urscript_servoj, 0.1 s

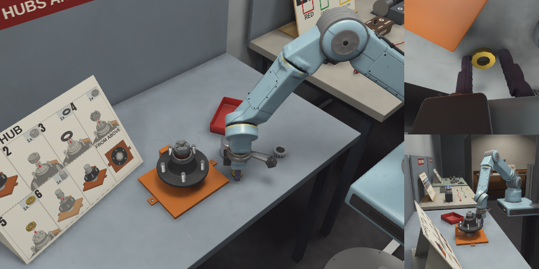R joints -39 52 11 98 -26 37 2, 431 391 873, -1 0 -100, 74 -67 0, 36. Torso joints 591. Base. Camera -83 948 1755, 56 -46 -69, -64 -77 0
servoj([-0.6791, 0.9108, 0.1962, 1.7037, -0.4556, 0.6521, 0.0423])
rq_move(126)
set_torso([0.591])
set_base([0.000, 0.000, 0.0000])

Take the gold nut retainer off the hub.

rq_move(106)
